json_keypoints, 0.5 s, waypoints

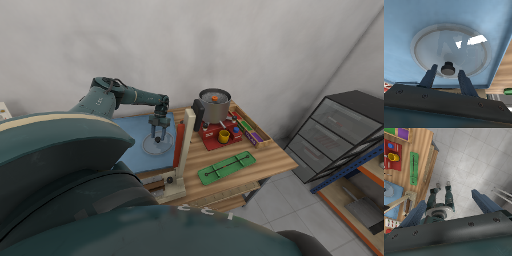R 369 -193 1387, 0 0 -100, 0 -100 0, 110. L 357 520 885, -47 -18 -86, 35 -94 0, 50. Base. Head 39 43. Camera 93 53 1420, 57 47 -68, 63 -77 0
{"right": {"points": [369.4, -192.5, 1506.9, 369.4, -127.5, 1386.9, 369.5, -257.5, 1386.9]}, "left": {"points": [413.6, 541.4, 988.2, 368.8, 487.3, 884.7, 344.3, 553.4, 884.8]}, "base": [0.0, 0.0, 0.000], "head": [0.687, 0.747]}

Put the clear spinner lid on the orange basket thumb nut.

{"right": {"points": [369.5, -192.6, 1506.8, 369.5, -127.6, 1386.8, 369.6, -257.6, 1386.8]}, "left": {"points": [408.8, 539.9, 982.2, 357.1, 507.6, 878.1, 348.3, 531.3, 878.2]}, "base": [-0.1, 0.0, 0.000], "head": [0.688, 0.747]}
